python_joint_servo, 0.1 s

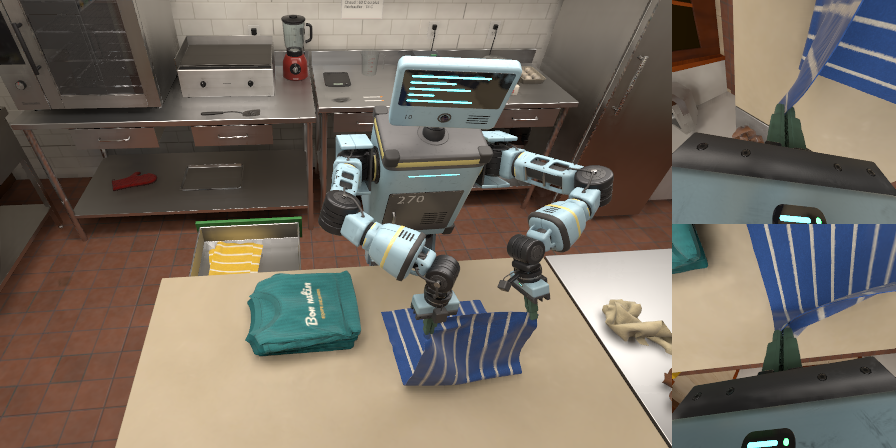R joints 118 20 -107 77 101 -79 51, 565 -111 1054, 8 -1 -100, -6 100 -1, 2. L joints 123 32 -114 101 -103 78 -15, 547 197 1055, 38 23 -90, -92 -4 -40, 2. Torso joints 490. Base. Camera 1169 -465 2004, -74 11 -67, 12 99 3
right.servo_j([2.055, 0.347, -1.864, 1.337, 1.764, -1.380, 0.886])
right.gripper.move(0.002)
left.servo_j([2.152, 0.554, -1.981, 1.764, -1.794, 1.369, -0.256])
left.gripper.move(0.002)
torso.move(0.490)
base.move(0.000, 0.000, 0.000)

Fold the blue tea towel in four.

right.servo_j([2.046, 0.377, -1.873, 1.416, 1.741, -1.356, 0.934])
right.gripper.move(0.000)
left.servo_j([2.138, 0.568, -1.994, 1.824, -1.826, 1.366, -0.199])
left.gripper.move(0.003)
